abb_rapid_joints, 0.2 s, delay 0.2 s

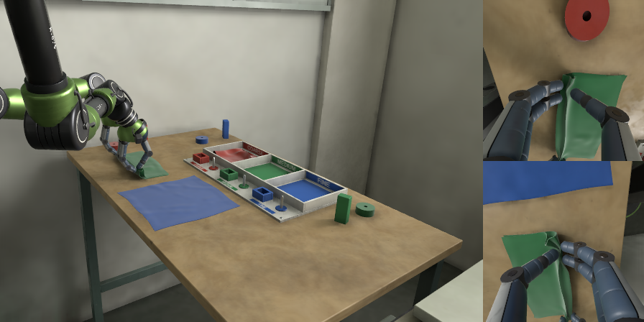R joints -56 9 85 -34 -75 -117, 397 140 35, -2 0 -100, -100 8 2, 3, tips 0 -16 143, 12 5 144, -12 5 144. L joints 23 -14 109 19 -61 148, 412 330 32, -2 1 -100, 100 -8 -2, 11, tips 0 19 143, 12 -9 145, -12 -9 145. Torso joints 696. Base. Camera -39 -990 513, 56 75 -35, 81 -59 4
T_ROB_R: MoveAbsJ [-55.6,9.3,84.7,-34.2,-75.0,-116.6], vmax, fine, tool0;
T_ROB_R: g_MoveTo 3.2;
T_ROB_R: Set_thumb [0.0,-15.7,142.9];
T_ROB_R: Set_index [11.5,4.6,144.3];
T_ROB_R: Set_middle [-11.5,4.7,144.3];
T_ROB_L: MoveAbsJ [23.0,-14.4,109.4,19.1,-60.9,148.1], vmax, fine, tool0;
T_ROB_L: g_MoveTo 10.6;
T_ROB_L: Set_thumb [0.0,18.9,143.1];
T_ROB_L: Set_index [11.5,-8.9,144.7];
T_ROB_L: Set_middle [-11.5,-8.7,145.0];
Set_torso [696.1];
Set_base [0.0,0.0,0.0];

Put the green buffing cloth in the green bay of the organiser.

T_ROB_R: MoveAbsJ [-52.7,2.2,106.1,-31.4,-85.0,-127.7], vmax, fine, tool0;
T_ROB_R: g_MoveTo 28.8;
T_ROB_R: Set_thumb [0.0,-23.5,145.5];
T_ROB_R: Set_index [11.5,22.4,146.5];
T_ROB_R: Set_middle [-11.5,22.0,146.4];
T_ROB_L: MoveAbsJ [22.8,-12.6,117.5,26.7,-76.0,136.5], vmax, fine, tool0;
T_ROB_L: g_MoveTo 46.3;
T_ROB_L: Set_thumb [0.0,32.4,144.8];
T_ROB_L: Set_index [11.5,-31.3,146.1];
T_ROB_L: Set_middle [-11.5,-31.4,146.6];
Set_base [-0.1,0.1,0.0];
